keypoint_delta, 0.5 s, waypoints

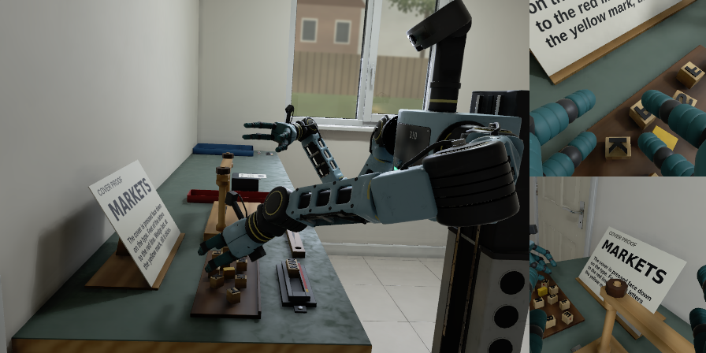R 1 120 1213, -64 7 -76, -76 -19 62, 112, tips 19 -66 131, 19 66 131, -19 66 131, -19 -66 131. L -86 329 790, -62 62 48, 62 0 79, 32, tips 19 25 131, 19 -24 131, -19 -25 131, -19 24 131. Base. Camera 403, 1 19 98, 100 -5 0

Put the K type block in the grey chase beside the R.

R500500500500500500501500500 L499503500497499501494498492t500500500i500500500m500500499r500500500 B500500500
